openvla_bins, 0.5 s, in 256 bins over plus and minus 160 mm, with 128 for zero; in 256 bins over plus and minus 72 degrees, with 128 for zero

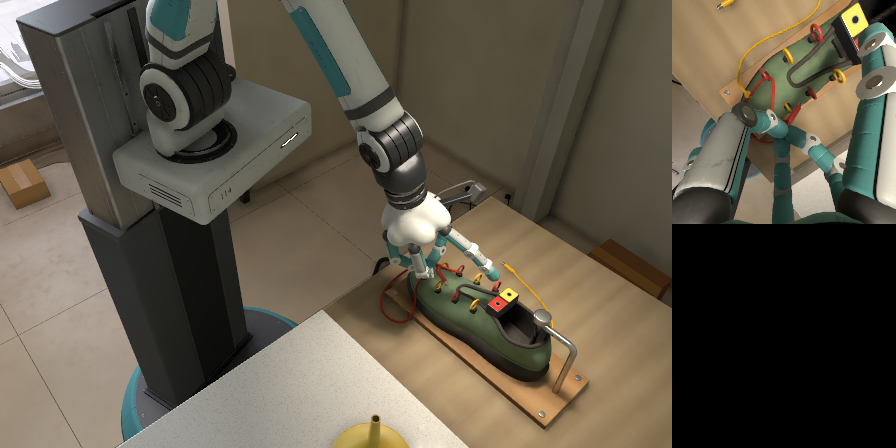R 152 67 949, 31 72 62, -71 61 -35, 0, tips 0 -7 135, 101 -33 138, 6 5 136, -6 4 135, -101 -33 138. Base. Camera 825, 0 -73 -69

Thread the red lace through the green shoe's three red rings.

131 133 127 128 128 128 0 128 128 128 128 128 128 128 128 128 128 128 128 128 128 128 128 128 128
